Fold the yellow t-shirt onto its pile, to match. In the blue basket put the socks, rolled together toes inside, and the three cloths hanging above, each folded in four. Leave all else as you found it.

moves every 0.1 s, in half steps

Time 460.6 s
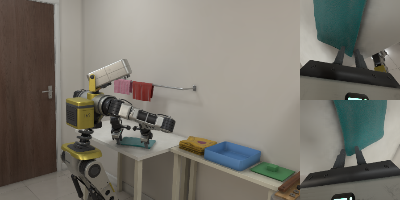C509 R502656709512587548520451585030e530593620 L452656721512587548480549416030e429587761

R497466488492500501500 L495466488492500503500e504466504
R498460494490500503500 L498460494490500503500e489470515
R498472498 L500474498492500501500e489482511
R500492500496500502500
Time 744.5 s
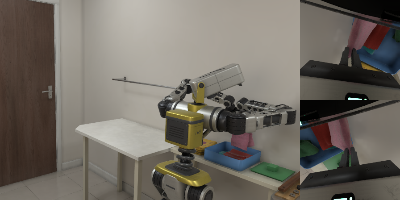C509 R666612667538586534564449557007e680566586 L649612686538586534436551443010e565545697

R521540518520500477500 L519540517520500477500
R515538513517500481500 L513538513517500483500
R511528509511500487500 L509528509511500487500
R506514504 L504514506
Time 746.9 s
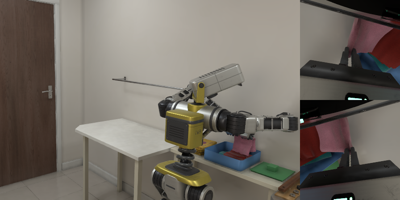C509 R673623674553562558542421546007e682575582 L655623691553561558459579455010e574553695

R511500509509496491500 L508500507509496493500e515504489
R508500505 L504498504e506500494
hold
hold
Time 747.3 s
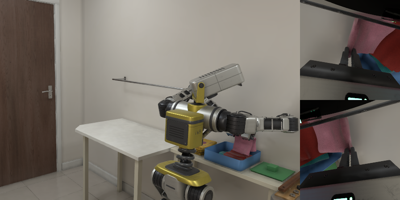C509 R674623675553559561539419544007e682576581 L656623692554559561461581456010e575553694

hold
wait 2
R502492502504500496506 L500494502504498498500
R504484502506500494504 L500486504506498494500
R504482502506500494500 L502482504506500494500
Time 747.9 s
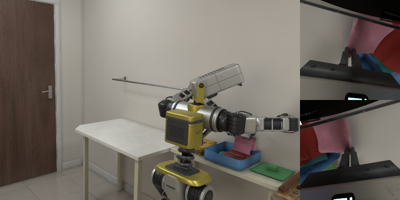C509 R675622675554557562537418543006e682576581 L656622692554556562463583458010e576553693

R504482502506500494500 L502484504506500494500
R504488502504502494500 L500490502
hold
hold
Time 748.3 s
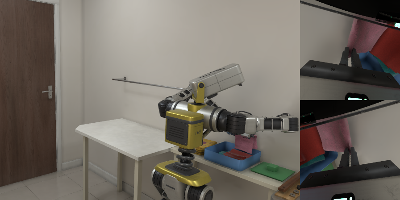C509 R675619676556553563535415540007e682576581 L656619692556553564465585460010e576552693

hold
hold
hold
hold
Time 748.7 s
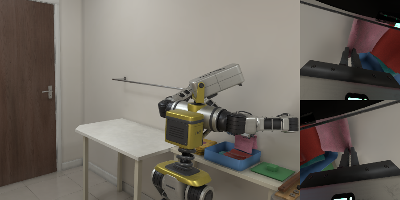C509 R675619676556553563535415540007e682576581 L656619692556553564465585460010e576552693

hold
hold
hold
hold
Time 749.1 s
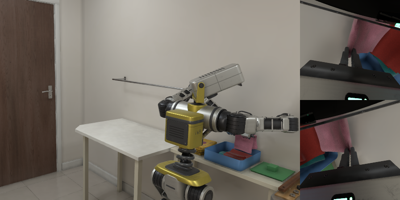C509 R675619676556553563535415540007e682576581 L656619692556553564465585460010e576552693

hold
hold
hold
hold
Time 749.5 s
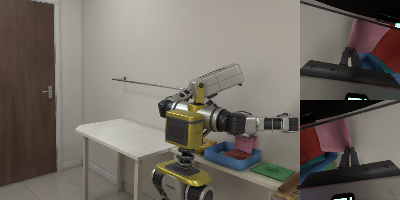C509 R675619676556553563535415540007e682576581 L656619692556553564465585460010e576552693

hold
hold
hold
hold
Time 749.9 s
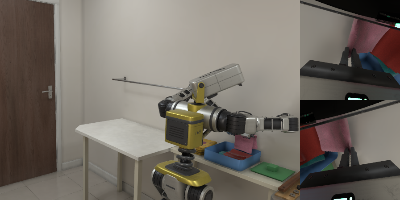C509 R675619676556553563535415540007e682576581 L656619692556553564465585460010e576552693

hold
hold
R502508500 L502506502
R504516498 L502514504
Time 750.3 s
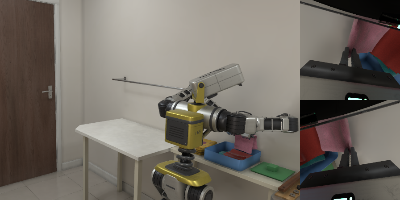C509 R675620676556553563535415540007e682576581 L656620693556553564465585460010e576553693

R498522496 L498522500
R493520491500500502500 L492522495
R483514483498504502500 L483516489498502502500
R478510478496506504500 L477510482494506506500
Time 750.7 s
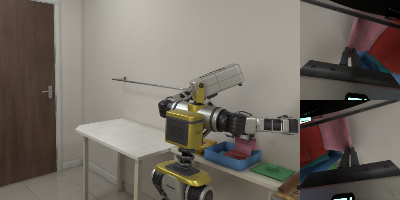C509 R673624674556554562537416540007e682579581 L654624691556554562464584460010e576555694

R476506476491508507500 L475506482491508509500
R476506476489508509500 L477506482489508511500e483482507
R476506476489508511500 L477508482487506511500
R476510476487508511500e497492512 L477510482487506513500
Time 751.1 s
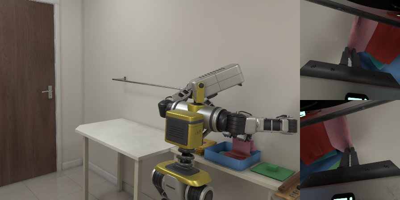C509 R667625669555563555545422544006e681579582 L650626687555563554455578455010e573552695

R476514478487506511500e497490512 L477514482489506513500
R476516478487506513500e497500508 L477516482489504513500
R478520478487504513500e498502506 L477518482489504513500
R480520478489504511500e500502502 L479520482489504511500
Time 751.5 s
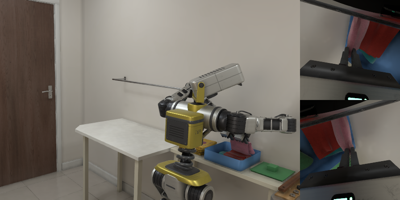C509 R662629664551571548552430549006e681578584 L645629683551572547447569451010e571551697

R481522481491504509500 L481522487491502509500
R483520485491502509500 L485518489493500510500
R487518487491502507500 L487516491493500508500
R491514489494502506500 L490514493496502506500
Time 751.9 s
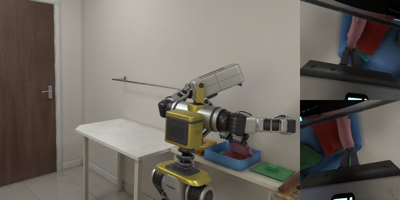C509 R659633662548577543557436551006e681579585 L642632680548577543443564448010e570553698

R494508494
hold
R500502498
hold
R500502498498500502508 L498502500498498502507
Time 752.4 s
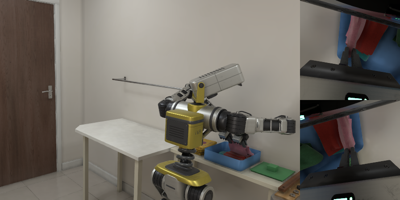C509 R659633661547577543558437551006e681580585 L642633680547577542442563448010e570553698

R496508496 L494508498498500504500
R493514491496502504504 L490514493496502506504
R487522487491502507500 L487520489493502508500
R485526485489502509500 L483524489491500509500
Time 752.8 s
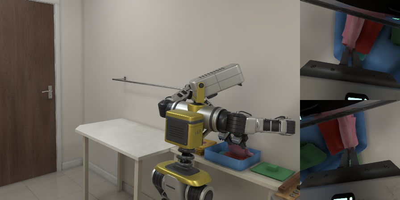C509 R657636659544581539560441553006e680581585 L640636678544581539439559447010e570554698

R483528485491502509500 L483528487491502509500
R483528485491504509500 L483530487491502511500
R485530485491502509500 L483530487493500510500
R485530485491500509500 L483528487493500510500
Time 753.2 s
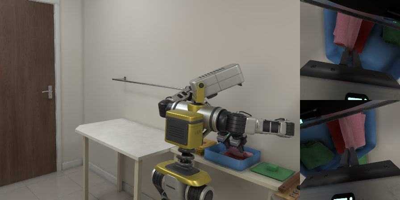C509 R653642657539585534565448556006e680584585 L637642676539585534436552444010e570557699

R487532485491500509500 L483530487493500510500
R489530487491500507500 L487530489493500510500
R491526489493500508500 L490524493495500508500
R492518493496500506500 L492518495496500506500
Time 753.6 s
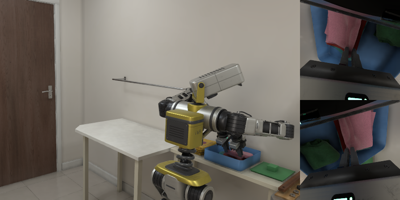C509 R651647655535588531567453558006e680586585 L635647674535589531433546442010e571560699

R496510496
R498506498498502502504 L498504500
hold
R500502498498500500500
hold
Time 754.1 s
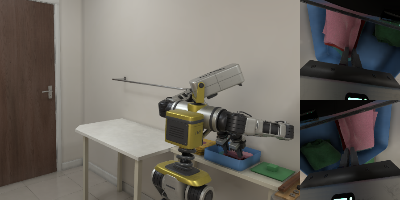C509 R651648654534589530568454558006e679587585 L634648673534589529432545442010e571561699

hold
R502500498498500500510 L500498502500500500510
R502498498498500500517 L502498502500502498512
L502496502
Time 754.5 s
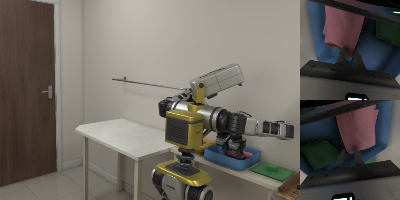C509 R651648654535589529567455558023e679587585 L634648674535589529432546442022e571561699

R500496500500500502506 L500496500500500500507
R498490500 L498490498
R494486498500500500503 L496486496e500484496
R490480493 L492480493
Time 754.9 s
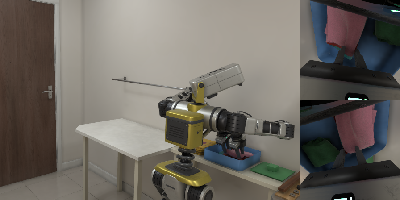C509 R650646654534589529568455558032e680586585 L634646673535589530433545442029e571559699

R489474491498500500508 L491476491500500500510
R491470489496500504500 L489470489498500504500
R491464491496498506513 L487464491493500508513
R493452487491498509500e509466491 L484452493491498509500
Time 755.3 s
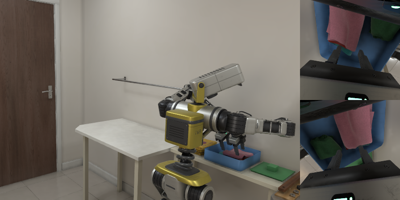C509 R648639651531591527569459560053e680583584 L631639671531591527431541440052e568554699

R493440485489496513511 L480442495489496511511
R497436484489496513500 L480436497489496513500
R503436484489496513511 L480434501489496513511
R507436484487496513500 L482434505489496513500
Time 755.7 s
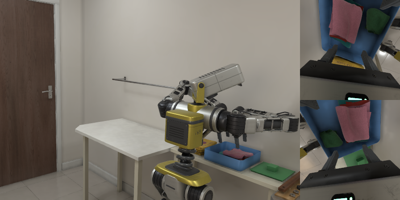C509 R648625648521596520570471565075e682575581 L627625671522595520430530435074e562547700

R509436483487498513505 L481438509489496513505e470472504
R509450487491498509500 L483450509491498511500e476478502
R507466490494498506500 L488466505493498508500e482486501
R504484494 L494484504
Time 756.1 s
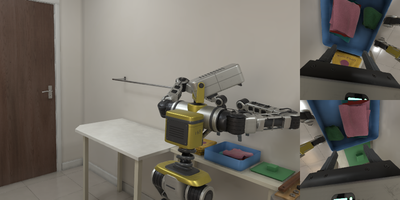C509 R650616645515598514571479568080e682570579 L624615672516598515429521433079e556543701

R502494498498500502500 L498494502498500502500
hold
hold
hold
hold
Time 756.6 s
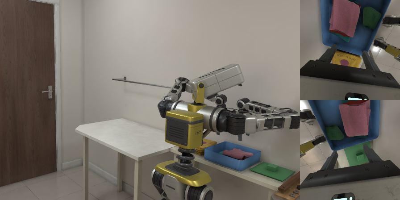C509 R650615645515598513571480568080e682570579 L624615672515598514429520433079e556543701

R494484494500500500504 L488486501500498500504
R489468487500498500512 L474468502502498500512
R485450481 L458450503502498500500
R482438477502498498519 L448440502500498500507
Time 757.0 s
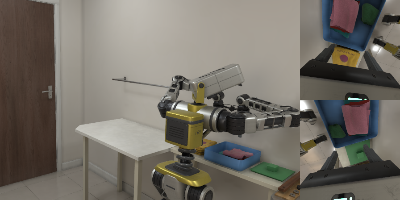C509 R648607642515598514570480568080e682567578 L617607673515598515430521432098e551540702

R480434474502496500500 L444434504500496500500
R478434474500496500527e495456492 L444432504500496500508e438472497
R480434474500496500500e491440487 L446434502500496500500e438472495
R480434476500496500503e489442485 L446436502500496500503
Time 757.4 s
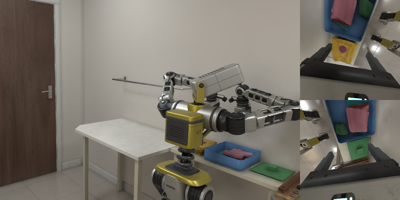C509 R643593636515598515568479570110e681557575 L605593673515598515432522430109e537534702

R483448481e491460489 L456448503
R489466487 L470466502500498502500
R496482494 L486484501
hold
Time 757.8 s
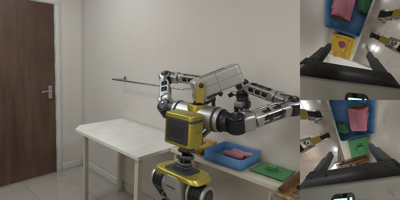C509 R641586634514598515567479571110e680551574 L599587673515598515433521429109e529533701

hold
hold
L500500500
hold
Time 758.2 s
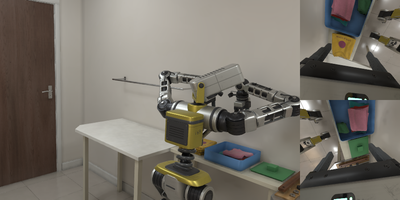C509 R641586634514598515567479571110e680551574 L600587673514598515433521429109e529533701

hold
hold
hold
hold
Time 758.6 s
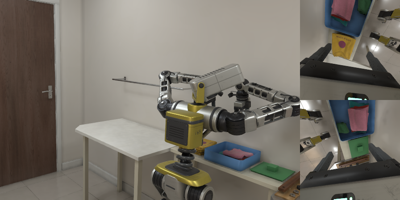C509 R641586634514598515567479571110e680551574 L600587673514598515433521429109e529533701

done
